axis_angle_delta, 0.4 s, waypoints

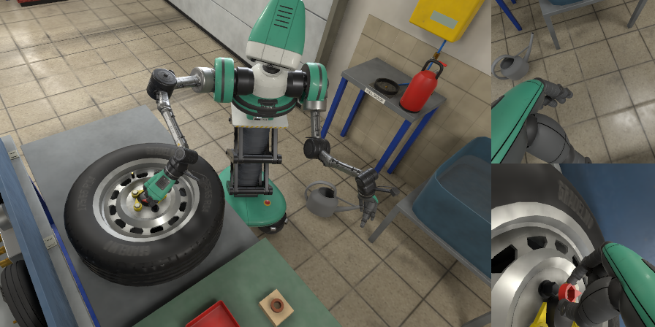R 578 -457 223, -22 -35 -91, 82 -57 1, 13, tips 16 26 124, 16 62 126, 7 45 62, -10 43 56, -23 42 51. L 618 372 132, 55 -10 -83, 55 -70 45, 96, tips 15 12 123, 21 -106 124, 4 -106 125, -13 -107 122, -28 -104 102. Base. Camera 1251 -294 1185, -66 14 -74, 8 99 11

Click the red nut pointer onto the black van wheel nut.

right position: 0.6 0.2 -1.1; rotation: -0.91 0.28 0.31 1.5; gripper: 0.0; thumb: 0.1 1.6 -0.4; index: 0.2 -1.6 -0.5; middle: 0.0 0.0 0.0; ring: 0.0 0.0 0.0; little: 0.0 0.0 0.0
left position: 0.0 0.0 0.0
base: 0.0 0.0 0.0
